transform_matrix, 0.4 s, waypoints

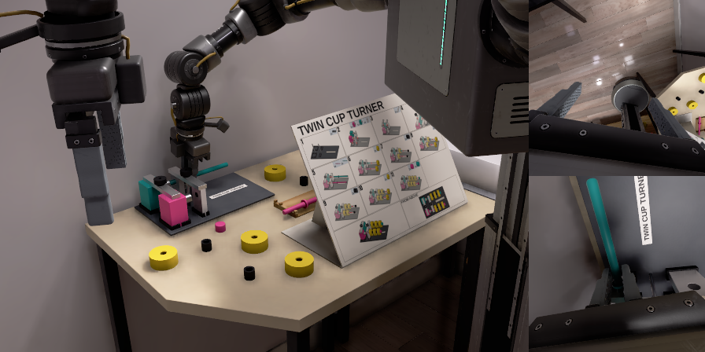R 515 -501 60, 10 -18 -98, -51 84 -21, 17. L 561 333 439, 0 0 -100, 0 -100 0, 110. Camera 466 846 668, -9 -90 -42, -99 12 -4
right matrix: -0.857 -0.506 0.098 0.515 -0.516 0.837 -0.182 -0.501 0.010 -0.207 -0.978 0.060; gripper: 0.017
left matrix: 1.000 0.000 -0.001 0.561 0.000 -1.000 0.000 0.333 -0.001 0.000 -1.000 0.439; gripper: 0.110

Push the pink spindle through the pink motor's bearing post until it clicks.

right matrix: -0.858 -0.504 0.093 0.514 -0.513 0.838 -0.185 -0.502 0.015 -0.207 -0.978 0.060; gripper: 0.024
left matrix: 1.000 0.000 0.000 0.560 0.000 -1.000 0.000 0.332 0.000 0.000 -1.000 0.439
